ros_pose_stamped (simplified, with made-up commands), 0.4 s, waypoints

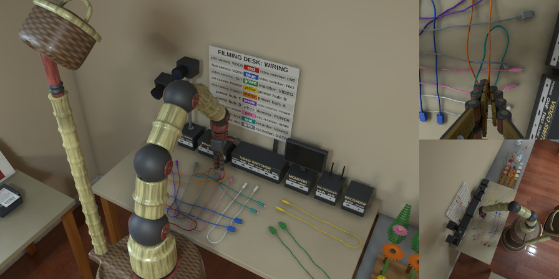R 605 74 1002, 0 0 -100, 98 20 0, 3. Base. Camera -595 -626 2271, 66 41 -63, 52 -85 -1
pose: {position: {x: 0.6052, y: 0.0744, z: 1.0017}, orientation: {x: 0.633, y: 0.774, z: 0.000, w: 0.002}}
gripper: {position: 0.0033}
base: {forward: 0.0000, left: 0.0000, turn_left: 0.000}

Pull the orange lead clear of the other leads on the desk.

pose: {position: {x: 0.5970, y: 0.0634, z: 1.1580}, orientation: {x: 0.656, y: 0.755, z: -0.002, w: 0.000}}
gripper: {position: 0.0000}
